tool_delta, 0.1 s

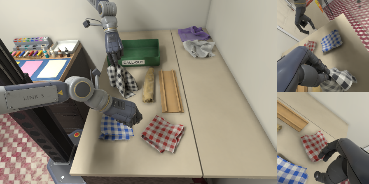R -76 514 384, -1 99 10, 100 1 2, 32, tips 15 23 125, 24 70 126, 6 70 125, -10 41 66, -22 40 59. L -151 464 687, 0 100 0, -17 0 99, 0, tips 13 -39 125, 23 -46 124, 3 -48 125, -10 -43 56, -22 -42 51. Base. Camera 641, -5 70 72, 100 7 0

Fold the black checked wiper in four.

R500500500500500500499t500499499i500500500m500501500r500500500l500500500 L509503511t504479492i499505497m502509495r500500500l500500500
